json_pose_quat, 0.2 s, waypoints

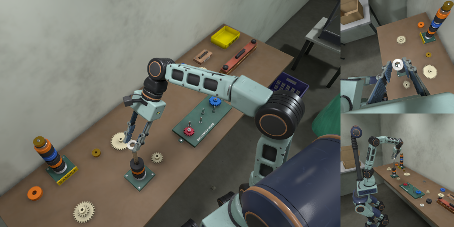R 407 255 301, -13 53 -84, 97 25 0, 36. Base. Camera -35 397 1071, 49 -33 -80, -55 -84 1
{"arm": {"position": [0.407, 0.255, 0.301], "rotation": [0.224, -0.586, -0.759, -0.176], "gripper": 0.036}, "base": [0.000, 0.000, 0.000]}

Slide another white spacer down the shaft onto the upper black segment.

{"arm": {"position": [0.407, 0.255, 0.276], "rotation": [0.224, -0.586, -0.758, -0.176], "gripper": 0.026}}
